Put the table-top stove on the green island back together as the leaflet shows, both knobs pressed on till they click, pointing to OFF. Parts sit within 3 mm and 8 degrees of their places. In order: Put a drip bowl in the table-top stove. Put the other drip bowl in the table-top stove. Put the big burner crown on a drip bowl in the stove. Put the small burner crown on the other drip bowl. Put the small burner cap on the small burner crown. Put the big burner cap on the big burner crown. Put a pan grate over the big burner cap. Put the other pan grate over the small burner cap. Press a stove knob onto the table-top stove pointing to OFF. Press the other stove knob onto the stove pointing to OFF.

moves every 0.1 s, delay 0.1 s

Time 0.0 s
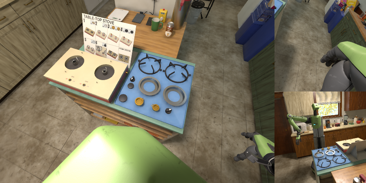C561 R613631258500600500563500578096t515488623i521606624m504606625r487607622e621522206 E540561

hold
B495500500
B481500500
B466500500
B459500500
B461500500
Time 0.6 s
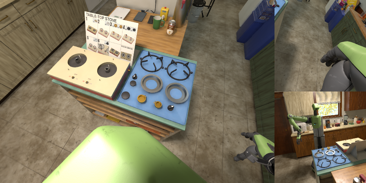C561 R613632258500600500563501578096t515488623i521606624m504606625r487607622e622521207 E540561

B473500500
B489500500
hold
hold
hold
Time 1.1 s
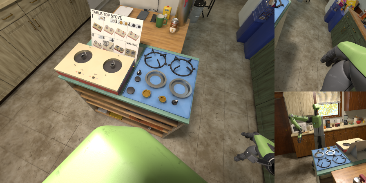C561 R613632258500600500563500578096t515488623i521606624m504606625r487607622e621522205 E540561

hold
hold
hold
hold
hold
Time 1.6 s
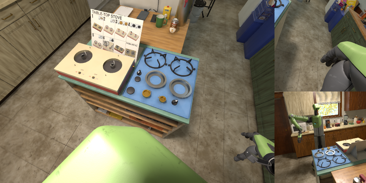C561 R613631258500600500563500578096t515488623i521606624m504606625r487607622e621522206 E540561

Rr500497501
Ri501500500m501500500r500476499
Ri502500500m502500500r501442481
Ri502500500r502441455
Rr503464450
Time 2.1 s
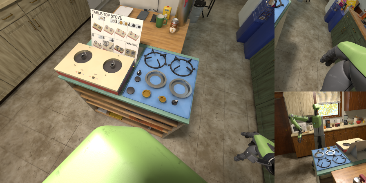C561 R613631258500600500563500578096t515488623i522605624m505606625r487575619e622522206 E540561

hold
Rr501500487
Rr500501495
R502501499500501499500t500505501i500491501m500494500r500501497
R507505496499504498500t500512501i500485501m500488500
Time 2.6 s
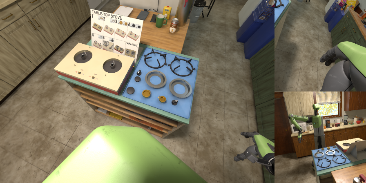C561 R613631258500600500563500578096t515488623i523605624m506606625r490540567e621522206 E540561

R512508492499508496500t500512501i501487500m500488500
R517509488500512495500t500513500i501489500m500488500
R520508485501515494500t500512500i500488500m500488500
R521506482502516493500t500513500i500487500m500488500
R521504481503516492500t500512500i500488500m500488500
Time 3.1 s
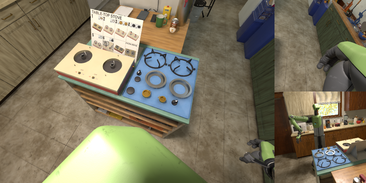C561 R622635252509600500577493563061t515508624i524582625m506586625r490540566e623526206 E540561

R519501480503516492500t500511500i500490500m501488500
R518500478503516491500t500510500i500495500m501489500
R516498476504517491500t500502500i500497500m500495500
R515497475504516492500t500503500m500497500
R513496473504516492500i500498499m500498499
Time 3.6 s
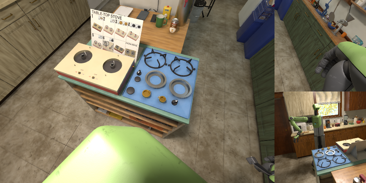C561 R633635241524597502590477536035t515521624i524571625m506571625r490540566e624533200 E540561

R512495472504516491500t500501500i500499500m500499500
R509494471503516491500t500504500i500498500m500498500
R508493471503515492500t500501500i500501501m500500501
R506493472503514493500t500501500i500501500m500501500
R504494474502513493500m500501500
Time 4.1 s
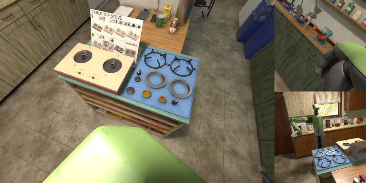C561 R639632227538593500592463509030t515524625i524569625m506569625r490540566e622539188 E540561

R502495477502511494500
R501496482501509495500
R501496486501507496500
R500497490500505497500
R500498495
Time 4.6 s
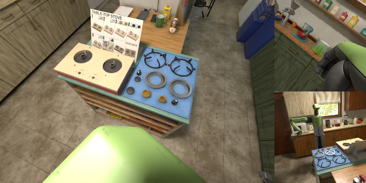C561 R641629216547588495588453490031t515524624i524570625m507570625r490540566e620543181 E540561

R500500498500501500500
R500500500
hold
E497500
E482498
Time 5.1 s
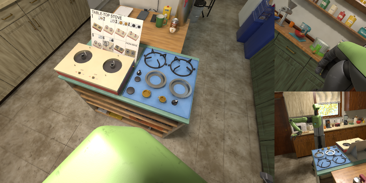C561 R641629215547588495587452488031t515524625i524570625m507570625r490540566e620543179 E540561

E456494
E425490
E395486
E370483
E352481
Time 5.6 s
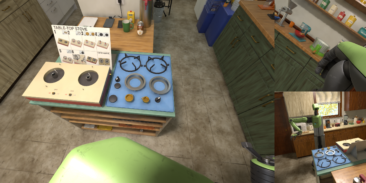C558 R639630261546588511586452518031t515524625i524570625m507570625r490540566e631544220 E520559

E343480
E344479
E353481
E371483
E396486
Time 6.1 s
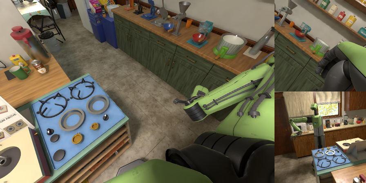C552 R576632349524588541545452575031t515524624i524570625m507570625r490540566e600546315 E473552

E429490
hold
hold
hold
hold
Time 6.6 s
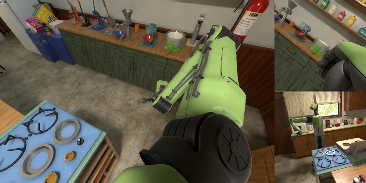C549 R536633364510588546520452586031t515524624i524570625m507570625r490540566e569547340 E455550

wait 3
B500500502
B500500509
B500500521
B500500534
R498500500 B500500546
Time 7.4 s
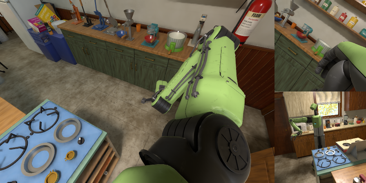C549 R535633365510588547520452586031t515524624i524570625m507570625r490540566e568547340 E455550

B500500556
R498499500 B500500563
R499499500500500500500 B500500569
B500500574
R499500500 B500500577
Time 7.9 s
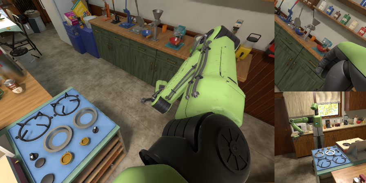C549 R535633365509588546520453586031t515524624i524570625m507570625r490540566e569547340 E455550

B500500576
B500500575
B500500571
B500500565
R500500499 B500500556
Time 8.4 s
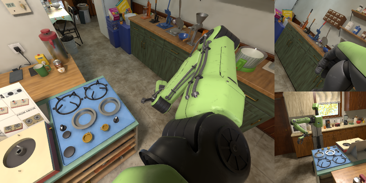C549 R535633365509588546519453586031t515524624i524570625m507570625r490540566e569547340 E455550

B500500546
B500500536
B500500524
R501500499 B500500512
hold
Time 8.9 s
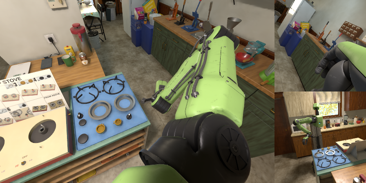C549 R535633364509588546519453586031t515524624i524570625m507570625r490540566e569547340 E455550

R501500500
hold
hold
hold
R505496502501503501500
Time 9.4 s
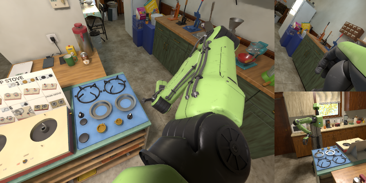C549 R536633365510588546520453586031t515524624i524570625m507570625r490540566e569547340 E455550

R512492504502507501500
R515491504502510502500
R514492503501512504500
R509495503500513505500
R503498502498513507500
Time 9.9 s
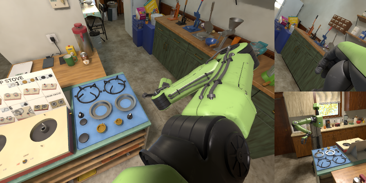C549 R541629366514588546536453580031t515524624i524570625m507570625r490540566e584555330 E455550

R495502503497511508500
R487505504496510509500
R480507506495509510500
R474509508494507511500
R467510511493506512500
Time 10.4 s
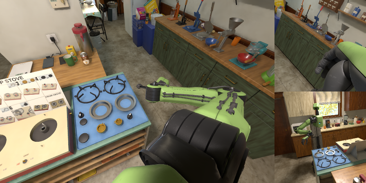C549 R535632368507593535558468575031t515524624i524570625m507570625r490540566e590588313 E455550

R462512514491506512500
R458513516489505511500
R456514517489504511500
R456516517488504510500
R459519516487504508500
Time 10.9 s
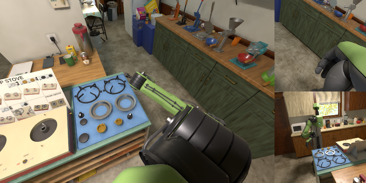C549 R513639375489598516570496572031t515524624i524570625m507570625r490540566e563615311 E455550

R465523515486505506500
R471526513486506504500
R479527509488506503500
R488526505490506501500
R495525502493505500500
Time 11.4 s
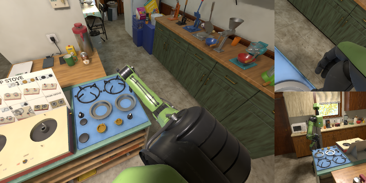C549 R496653381482598492576519562031t515524624i524570625m507570625r490540566e536620315 E455550

R499524501495504500500
R501521501497502500500
R501515501
R501508500
hold
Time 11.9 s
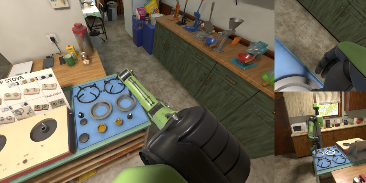C549 R496664381481597486579524557031t515524624i524570625m507570625r490540566e530620315 E455550

hold
hold
R499507500
R498514501499500501500
R498517500
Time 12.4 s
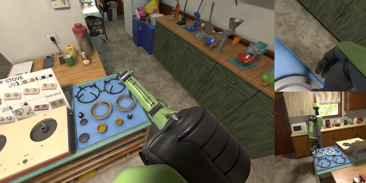C549 R496665382481597486579524557031t515524624i524570625m507570625r490540566e530620315 E455550

R499516499500501501500
R500515499500501501500
R501512500
R501506500
hold
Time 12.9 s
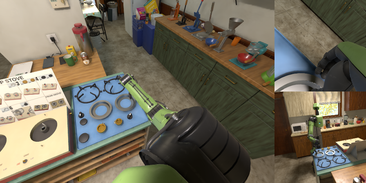C549 R495673382479597485579525556029t515524624i524569625m506567624r490540566e529621314 E455550

Rm500504502
hold
Rt500505500i500498501m500499502
Ri500497501m500498502
Rt500505500i500496500m500497501
Rt500505500i500494500m500496501
